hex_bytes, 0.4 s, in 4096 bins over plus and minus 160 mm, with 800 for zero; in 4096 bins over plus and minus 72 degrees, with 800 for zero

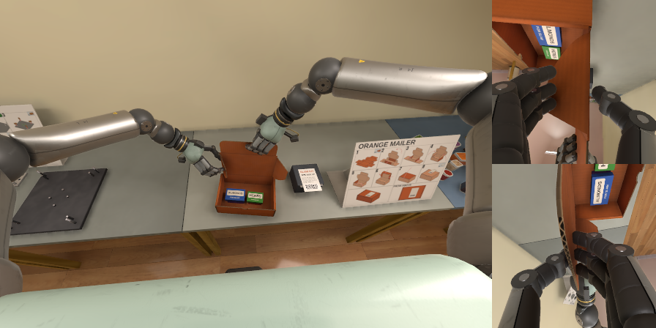R 30 485 423, -50 87 5, -9 1 -100, 0, tips 0 -9 144, 23 6 147, 0 6 147, -23 6 146. L -111 585 415, 72 69 -6, 8 0 100, 44, tips 0 32 145, 23 -30 147, 0 -30 147, -23 -30 146. Base. Head -5 54. Camera 762, 0 81 58, 100 0 0

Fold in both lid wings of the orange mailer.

800800800800800800FFF8008008008008008008008008008008008007D87FA8358017DC801A66800800800800800800800800800800800800800800800800800
